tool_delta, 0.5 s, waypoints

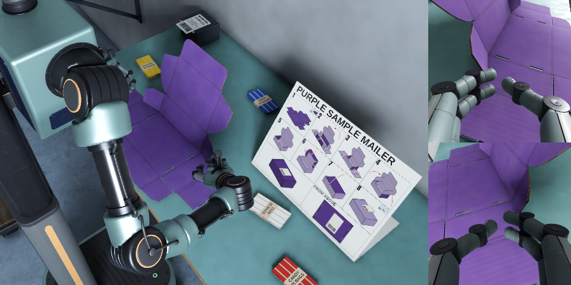R -30 1086 816, -37 53 76, 91 7 40, 7, tips 0 -11 143, 12 13 145, -12 13 145. L -298 1086 1144, 67 53 -52, -58 -7 -82, 6, tips 0 11 143, 12 -12 145, -12 -13 145. Base. Camera 1150, 0 77 64, 100 0 0

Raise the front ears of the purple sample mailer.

R487441478517498404506t500496502i500502501m500502501 L487559478483498596508t500505503i500497502m500498502 B500500500
